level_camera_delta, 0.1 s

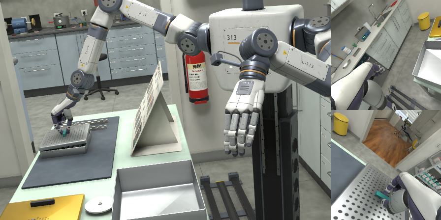R -466 552 1642, 0 100 0, -100 0 -5, 0, tips 15 35 124, 16 57 125, 6 44 67, -10 41 59, -21 38 54. L 130 383 940, 0 100 0, 52 0 86, 96, tips 15 12 123, 21 -106 124, 4 -106 125, -13 -107 122, -28 -104 102. Base. Camera 631, -3 30 95, 99 11 0

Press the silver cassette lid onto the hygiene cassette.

R501505501499505504499t501513496i502487495m500500500r500500500l501500500 L500500500 B500500500
